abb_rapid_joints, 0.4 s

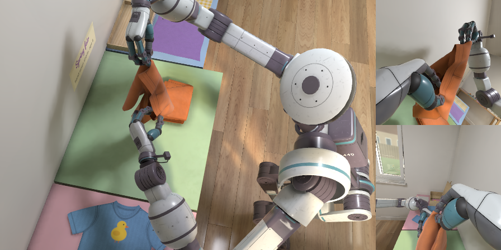R joints 126 26 -41 76 116 -92 -3, 730 -24 1280, -33 36 -87, 31 91 26, 0, tips 22 54 150, 31 70 154, 6 69 152. L joints 79 49 -31 115 110 -37 30, 689 55 1063, -23 -94 -27, -90 31 -32, 26, tips 21 -35 153, 30 -82 155, 6 -81 154. Torso joints 283. Base. Camera 481 874 2389, 5 -52 -85, -98 -19 6
T_ROB_R: MoveAbsJ [126.0,25.8,-40.8,76.0,115.9,-92.5,-2.7], vmax, fine, tool0;
T_ROB_R: g_MoveTo 0.0;
T_ROB_R: Set_thumb [21.7,54.2,149.7];
T_ROB_R: Set_index [31.3,70.3,154.0];
T_ROB_R: Set_middle [6.2,68.5,152.4];
T_ROB_L: MoveAbsJ [78.6,48.8,-30.9,115.4,110.4,-37.3,30.0], vmax, fine, tool0;
T_ROB_L: g_MoveTo 26.3;
T_ROB_L: Set_thumb [21.2,-34.8,153.2];
T_ROB_L: Set_index [29.6,-81.5,154.8];
T_ROB_L: Set_middle [5.8,-81.5,154.5];
Set_torso [283.2];
Set_base [0.0,0.0,0.0];

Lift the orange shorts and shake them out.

T_ROB_R: MoveAbsJ [125.9,25.8,-40.8,76.0,115.9,-92.5,-2.7], vmax, fine, tool0;
T_ROB_R: Set_thumb [24.8,72.9,141.2];
T_ROB_R: Set_index [29.3,52.2,146.3];
T_ROB_R: Set_middle [6.6,64.0,149.9];
T_ROB_L: MoveAbsJ [78.1,49.1,-29.7,114.7,111.8,-38.4,28.8], vmax, fine, tool0;
T_ROB_L: g_MoveTo 33.9;
T_ROB_L: Set_thumb [21.1,-31.1,153.2];
T_ROB_L: Set_index [29.7,-85.8,154.8];
T_ROB_L: Set_middle [5.8,-85.7,154.5];
Set_torso [284.2];
Set_base [-0.1,0.1,0.0];
